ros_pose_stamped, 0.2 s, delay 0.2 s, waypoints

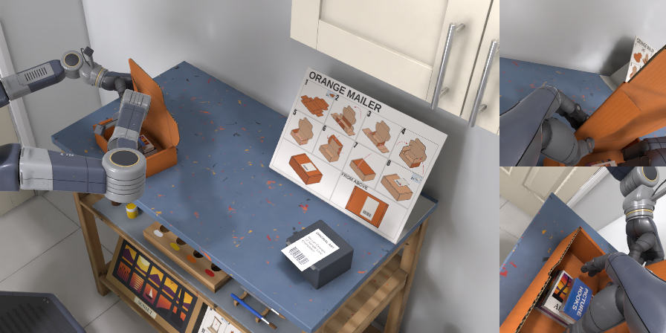R 540 -51 833, 17 -2 -98, 12 99 0, 94, tips 15 -7 124, 23 101 126, 6 103 125, -10 41 64, -22 39 58. L 630 17 880, -11 -91 -41, -99 12 0, 5, tips 14 -30 124, 24 -50 125, 6 -50 125, -10 -43 56, -22 -42 51. Base. Camera -169 -1323 2039, 50 54 -68, 74 -67 0
right_pose: {position: {x: 0.5401, y: -0.0505, z: 0.8327}, orientation: {x: 0.061, y: 0.994, z: -0.005, w: 0.088}}
right_gripper: {position: 0.0940}
right_thumb: {thumb_x: 0.0146, thumb_y: -0.0074, thumb_z: 0.1245}
right_index: {index_x: 0.0233, index_y: 0.1007, index_z: 0.1257}
right_middle: {middle_x: 0.0060, middle_y: 0.1026, middle_z: 0.1253}
right_ring: {ring_x: -0.0101, ring_y: 0.0406, ring_z: 0.0643}
right_little: {little_x: -0.0216, little_y: 0.0389, little_z: 0.0582}
left_pose: {position: {x: 0.6301, y: 0.0173, z: 0.8797}, orientation: {x: 0.555, y: -0.630, z: 0.361, w: 0.407}}
left_gripper: {position: 0.0053}
left_thumb: {thumb_x: 0.0140, thumb_y: -0.0298, thumb_z: 0.1240}
left_index: {index_x: 0.0237, index_y: -0.0498, index_z: 0.1251}
left_middle: {middle_x: 0.0062, middle_y: -0.0505, middle_z: 0.1245}
left_ring: {ring_x: -0.0103, ring_y: -0.0426, ring_z: 0.0561}
left_little: {little_x: -0.0219, little_y: -0.0421, little_z: 0.0507}
base: {forward: 0.0000, left: 0.0000, turn_left: 0.000}

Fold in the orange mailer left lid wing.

right_pose: {position: {x: 0.5039, y: -0.0913, z: 0.8920}, orientation: {x: 0.103, y: 0.993, z: 0.001, w: 0.051}}
right_thumb: {thumb_x: 0.0152, thumb_y: -0.0081, thumb_z: 0.1246}
right_index: {index_x: 0.0240, index_y: 0.1013, index_z: 0.1255}
right_middle: {middle_x: 0.0060, middle_y: 0.1009, middle_z: 0.1253}
right_ring: {ring_x: -0.0101, ring_y: 0.0406, ring_z: 0.0658}
right_little: {little_x: -0.0215, little_y: 0.0390, little_z: 0.0597}
left_pose: {position: {x: 0.6290, y: 0.0169, z: 0.8792}, orientation: {x: 0.554, y: -0.630, z: 0.361, w: 0.407}}
left_gripper: {position: 0.0000}
left_thumb: {thumb_x: 0.0140, thumb_y: -0.0348, thumb_z: 0.1230}
left_index: {index_x: 0.0228, index_y: -0.0449, index_z: 0.1242}
left_middle: {middle_x: 0.0062, middle_y: -0.0455, middle_z: 0.1235}
left_ring: {ring_x: -0.0103, ring_y: -0.0426, ring_z: 0.0571}
left_little: {little_x: -0.0210, little_y: -0.0419, little_z: 0.0517}
base: {forward: 0.0001, left: 0.0001, turn_left: -0.001}
